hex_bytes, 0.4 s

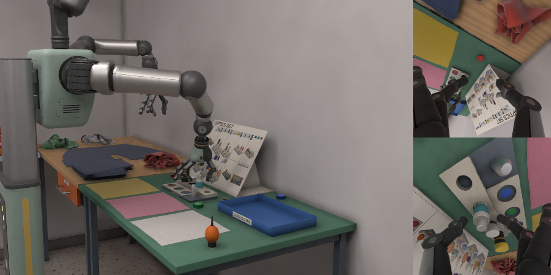R -28 495 1910, -6 97 25, -99 -3 -14, 54, tips 0 -36 145, 23 102 129, 0 35 146, -23 102 129. L -227 260 2258, 19 97 -12, 57 -1 82, 51, tips 0 35 145, 23 -102 129, 0 -34 147, -23 -102 129. Base. Camera 566, 0 17 99, 100 0 0

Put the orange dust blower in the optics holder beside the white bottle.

7FE80669D8008008007A18007E980080080080080081880080080080080080080080080080095A800800800800800800800800800800800800800800800
